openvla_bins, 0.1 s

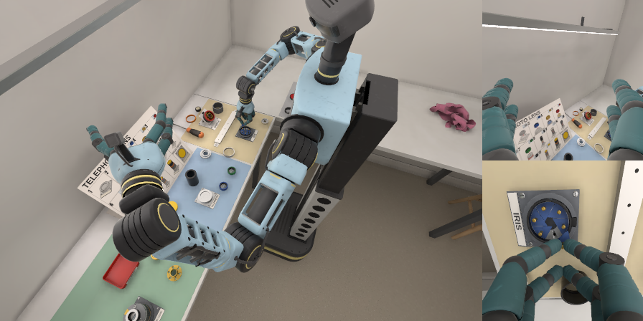R 22 -212 1204, 0 56 83, -92 -32 22, 1, tips 19 -8 131, 19 9 131, -19 7 131, -19 -6 131. L -210 -65 447, -37 -73 58, 93 -34 16, 112, tips 19 66 131, 19 -66 131, -19 -66 131, -19 66 131. Base. Camera 937, 0 -56 -83

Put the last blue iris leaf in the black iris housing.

129 131 131 128 122 120 0 128 128 128 128 128 128 128 128 128 128 128 128 128 128 128 128 128 128 255 128 128 128 128 128 128 128 128 128 128 128 128 128 128 128
